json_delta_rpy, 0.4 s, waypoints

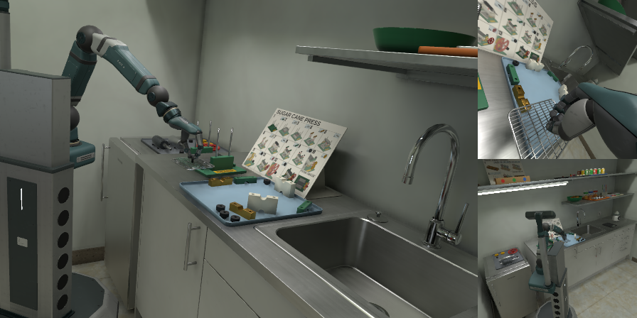R -18 -595 1026, -3 -20 -98, -15 -97 20, 8, tips 15 35 124, 21 57 125, 4 59 126. Base. Camera -1258 -1083 1371, 94 24 -25, 28 -95 12

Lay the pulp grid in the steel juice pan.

{"arm": {"position": {"x": 0.0, "y": 0.0, "z": 0.3}, "grip": 0.00, "thumb": {"thumb_x": 0.5, "thumb_y": 15.2, "thumb_z": -5.1}, "index": {"index_x": -0.9, "index_y": -9.1, "index_z": -3.6}, "middle": {"middle_x": 1.0, "middle_y": -7.0, "middle_z": -3.0}}, "base": {"forward": -10.4, "left": -0.1, "turn_left": 1.2}}
